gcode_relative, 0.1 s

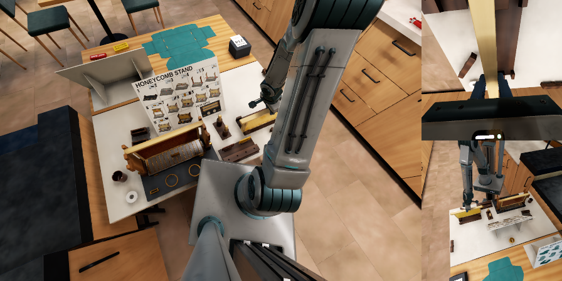R 481 -74 940, 18 -29 -94, 85 53 0, 24. Base. Head 8 66. Camera -17 158 1599, 40 6 -91, 14 -99 0

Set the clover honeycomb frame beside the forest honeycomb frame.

G91 G1 X0.8 Y4.8 Z10.4 A0.0 B0.0 C0.0 S14.8
